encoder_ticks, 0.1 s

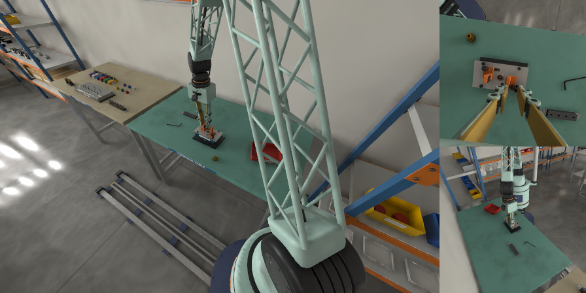R joints -1 37 107 0 36 53, 772 7 89, 0 0 -100, 79 61 0, 27. Torso joints 78. Base. Head -21 48. Camera 54 182 686, 63 -24 -74, -35 -94 0
2042,2467,3262,2048,2463,2649,27,78,0,0,2048,1814,2592

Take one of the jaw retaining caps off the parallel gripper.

2042,2467,3262,2048,2463,2649,9,78,0,0,2048,1814,2592
